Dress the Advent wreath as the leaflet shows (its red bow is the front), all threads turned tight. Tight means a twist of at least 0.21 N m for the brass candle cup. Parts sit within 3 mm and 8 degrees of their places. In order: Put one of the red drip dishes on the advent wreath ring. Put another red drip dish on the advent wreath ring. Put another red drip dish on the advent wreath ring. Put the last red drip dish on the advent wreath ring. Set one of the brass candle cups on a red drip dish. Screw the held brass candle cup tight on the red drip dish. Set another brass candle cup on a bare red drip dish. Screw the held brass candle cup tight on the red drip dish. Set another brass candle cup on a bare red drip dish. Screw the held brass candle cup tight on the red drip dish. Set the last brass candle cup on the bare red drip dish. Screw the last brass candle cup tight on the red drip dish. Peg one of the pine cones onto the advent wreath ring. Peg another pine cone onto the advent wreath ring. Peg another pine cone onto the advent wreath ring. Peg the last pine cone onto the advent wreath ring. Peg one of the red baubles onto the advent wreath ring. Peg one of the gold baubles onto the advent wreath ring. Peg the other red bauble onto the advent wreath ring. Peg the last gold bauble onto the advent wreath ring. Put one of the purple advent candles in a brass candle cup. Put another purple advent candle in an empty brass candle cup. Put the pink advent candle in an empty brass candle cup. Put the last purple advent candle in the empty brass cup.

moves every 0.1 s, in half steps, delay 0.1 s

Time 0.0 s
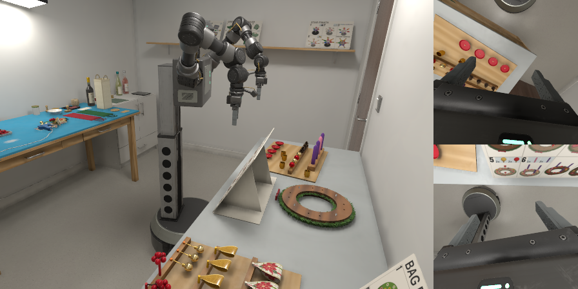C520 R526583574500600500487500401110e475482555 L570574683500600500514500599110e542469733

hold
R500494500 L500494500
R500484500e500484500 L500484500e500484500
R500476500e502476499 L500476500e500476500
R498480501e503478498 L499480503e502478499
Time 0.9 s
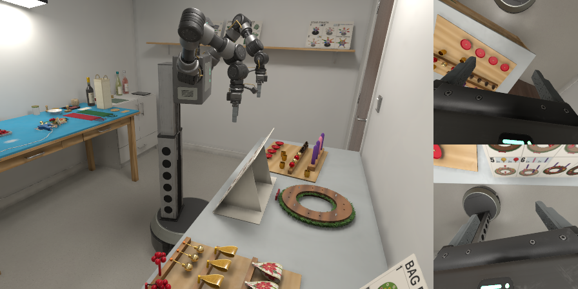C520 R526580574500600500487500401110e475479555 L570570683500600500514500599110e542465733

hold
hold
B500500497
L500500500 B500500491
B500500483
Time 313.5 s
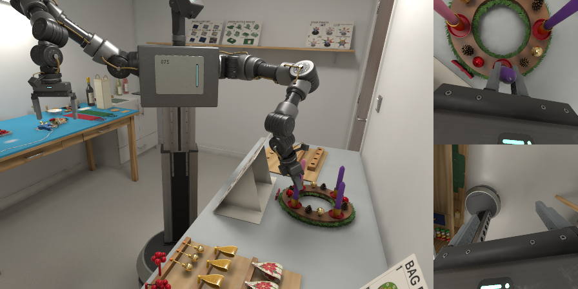C520 R357564498500600500401500484110e325464541 L587627494543590508518500402020e585523521

hold
hold
L500504500501500502515
hold
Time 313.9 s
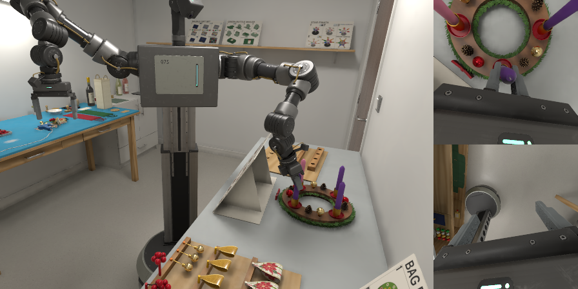C520 R357564498500600500401500484110e325464541 L587627494543590508518500402020e585523521

hold
hold
L501488502
L501468502
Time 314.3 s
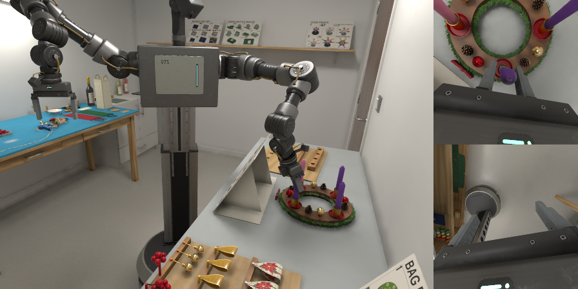C520 R357564497500600500401500484110e325464541 L587627494543590508518500402035e585523521

L500452500
L500444500
L498440501e505454506
L500440500
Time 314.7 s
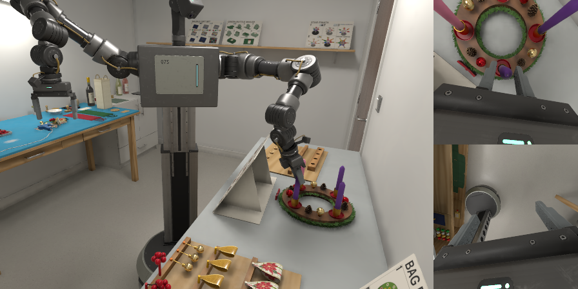C520 R357564498500600500401500484110e325464541 L587618494543590508518500402035e587518523

L500436500500494503540e506448511
L498434504499482508540e507440517
L496428505496474515540e516438528
L496428508496468518540e519438536
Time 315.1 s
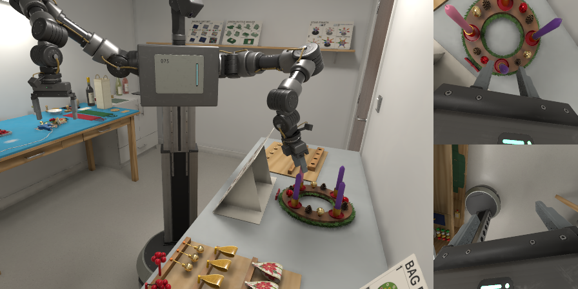C520 R357564497500600500401500484110e325463541 L587605495539592510525500403053e588507525

L497430510494466519530e520440540
L498430511493466518500
L500432517490466517500
L502436523490466517500
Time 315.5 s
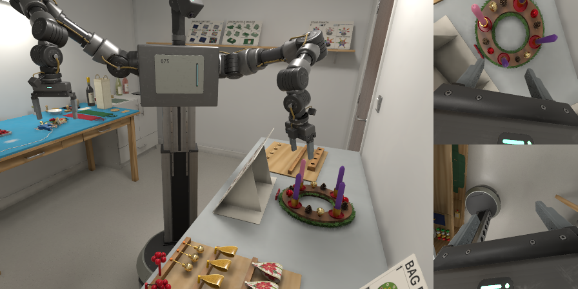C520 R357564498500600500401500484110e325463541 L586590497524596512546500411087e593495533

L506442535490466517500
L510456547489468516500e542480581
L513476558488468514500e545490588
L513492565488466514500e550510598
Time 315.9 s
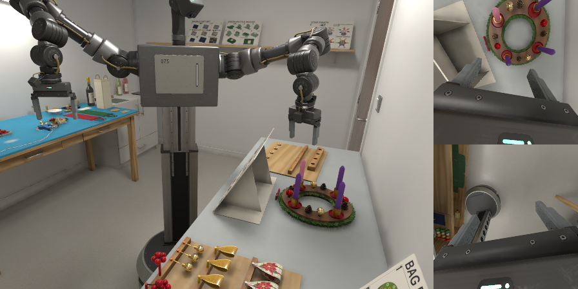C520 R357564498500600500401500484110e325463541 L587580504511599508566499425090e601491548

L512508560488468514500e548532592
L512522546488472511500e541544579
L507524527492480509500e528538554
L504516512e513524525
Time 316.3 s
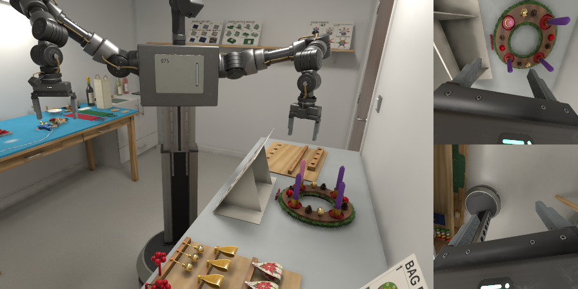C520 R357564498500600500401500484110e325463541 L590582515501600501580500440090e611495567

L500504503500496500500
hold
L497498500500500500500
hold
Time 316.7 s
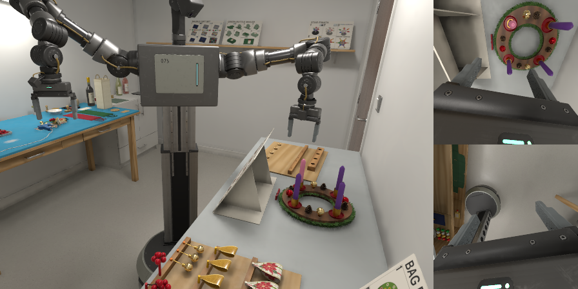C520 R357564497500600500401500484110e325463541 L590583516500600500582500443090e612498570

hold
hold
hold
hold
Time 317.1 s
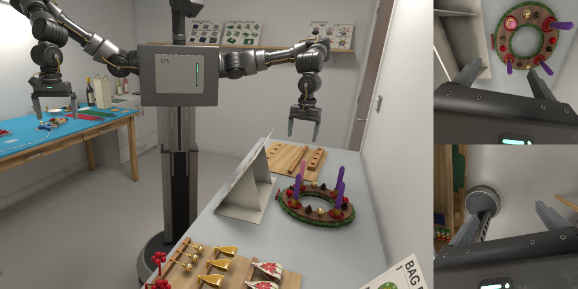C520 R357564498500600500401500484110e325463541 L590583516500600500582500443090e612498570

hold
hold
hold
hold
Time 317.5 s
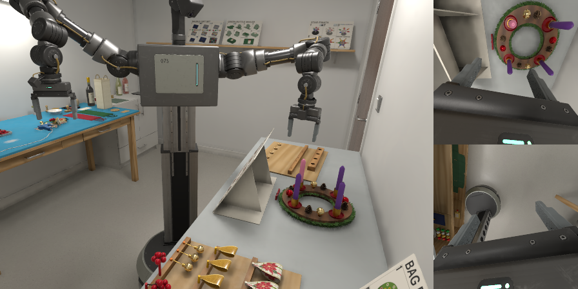C520 R357564498500600500401500484110e325463541 L590583516500600500582500443090e612498570

hold
hold
hold
L500500500
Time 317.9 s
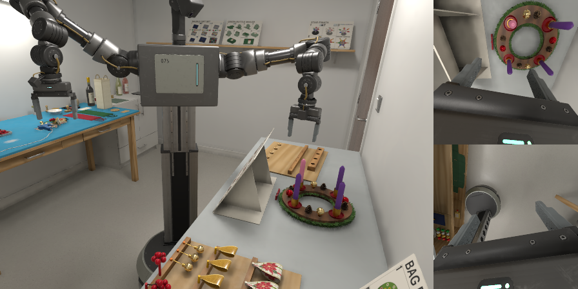C520 R357564498500600500401500484110e325463541 L590583516500600500582500443090e612498570

hold
hold
hold
hold
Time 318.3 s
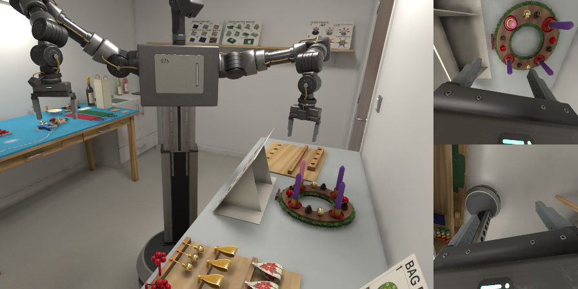C520 R357564498500600500401500484110e325463541 L590583516500600500582500443090e612498570

done
